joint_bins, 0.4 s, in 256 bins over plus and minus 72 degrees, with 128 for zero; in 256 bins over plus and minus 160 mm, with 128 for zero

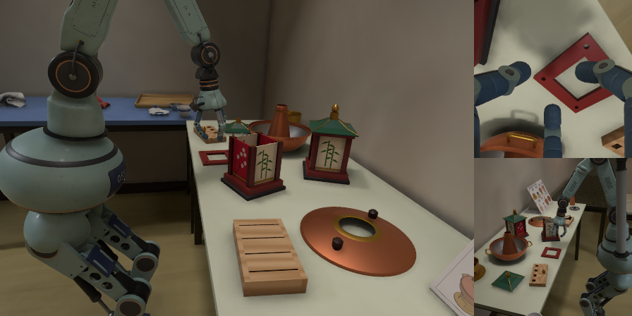R joints -13 9 133 -10 21 -94, 345 77 119, 14 0 -99, -44 90 -6, 47, tips 0 -31 147, 27 16 147, -28 15 146. Torso joints 247. Base. Camera 336 -851 411, 9 92 -37, 100 -7 5

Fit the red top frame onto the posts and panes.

122 146 126 127 123 137 84 128 128 128 128 128 128 128 128 128 128 128 128 128
